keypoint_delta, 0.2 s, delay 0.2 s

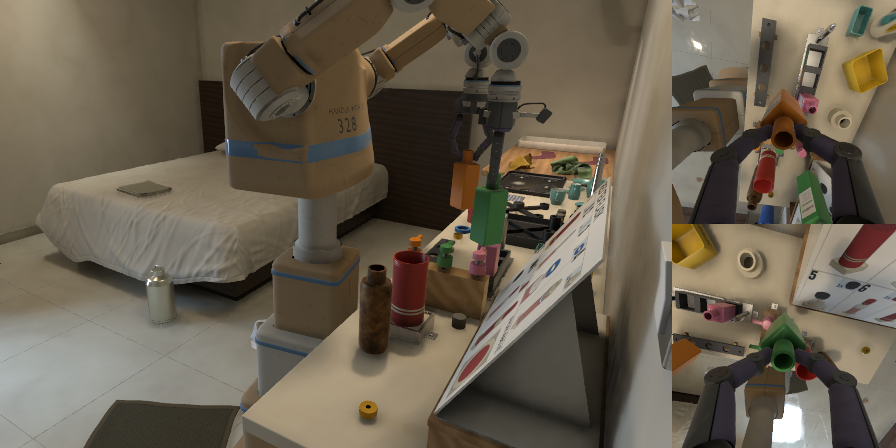R 315 210 887, 0 100 0, -35 0 -94, 19, tips 0 -19 145, 0 17 145. L 331 211 1127, 0 100 0, 95 0 -31, 19, tips 0 18 145, 0 -18 146. Base. Camera 544, 0 33 94, 100 -1 0

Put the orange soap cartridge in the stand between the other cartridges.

R501499502494500486504500514t500519492i500471486 L501500502485499504513499495t500480491i500530485 B515617536
